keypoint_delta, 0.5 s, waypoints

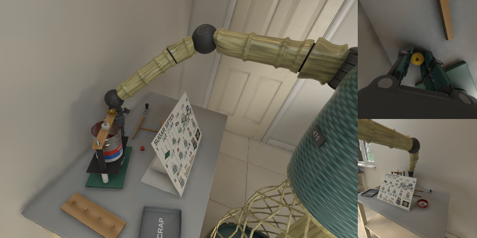R -239 697 699, -1 100 0, 64 1 -77, 29. Base. Camera 720, 8 61 79, 99 -14 0

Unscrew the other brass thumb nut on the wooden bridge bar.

R501492498490499511508500490 B500500500
